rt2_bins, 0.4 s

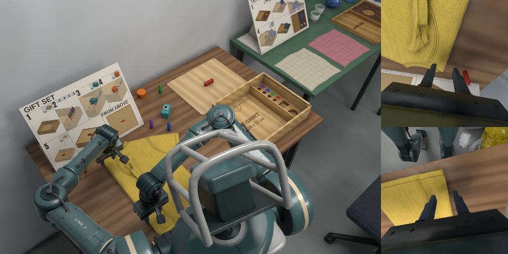R 284 108 72, 0 3 -100, -24 97 3, 40. L 588 177 67, 26 10 -96, -24 97 4, 40. Base. Camera -240 226 1172, 58 -29 -76, -44 -90 1

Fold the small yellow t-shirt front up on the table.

0 131 129 101 123 127 128 163 132 129 103 123 119 128 163 128 128 128
